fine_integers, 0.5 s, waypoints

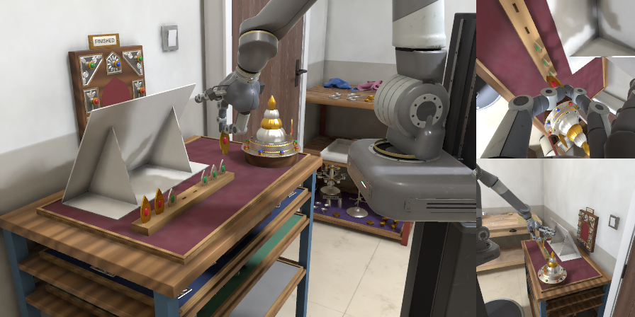R 456 -211 180, 28 -39 -88, 49 -73 47, 0, tips 0 6 168, 30 126 155, 0 23 181, -30 127 155. Base. Camera 409 871 486, 2 -94 -34, -100 -2 0
45578,-21142,18033,25472,7843,2130,0,0,569,16787,3034,12642,15507,0,2310,18089,-3034,12654,15525,0,0,0

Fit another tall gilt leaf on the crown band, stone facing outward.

34217,-35695,18943,26322,330,149,0,0,815,16722,3034,12582,15524,0,650,17489,-3034,12663,15544,21,0,-2
